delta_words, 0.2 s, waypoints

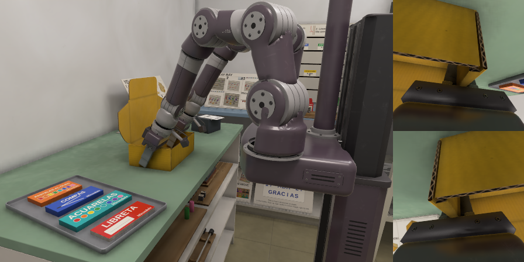R -97 337 1130, -45 88 15, -31 1 -95, 13. L -167 337 905, -44 89 15, -31 1 -95, 14. Base. Camera 1161, 1 24 97, 100 -2 0

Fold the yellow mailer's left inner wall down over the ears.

R left 2 down 4 tipleft 1 close 13 L left 1 down 11 tipaway 0 close 3 B500500500
